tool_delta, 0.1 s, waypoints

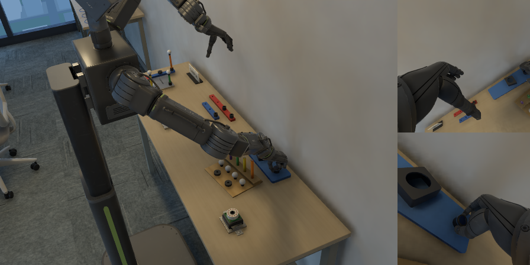R 222 1051 1163, 0 100 0, 93 0 37, 11, tips 13 22 104, 13 55 105, 5 37 60, -8 34 53, -18 33 48. L 23 598 1348, 0 100 0, -91 0 -42, 81, tips 13 10 103, 18 -89 104, 3 -90 105, -11 -90 102, -24 -88 86. Base. Camera 1079, -6 58 81, 100 9 0

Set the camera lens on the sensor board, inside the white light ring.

R500500457500500500489t501512497i501489497m500500495r500500497l501500497 L500500500500500500500 B500500500
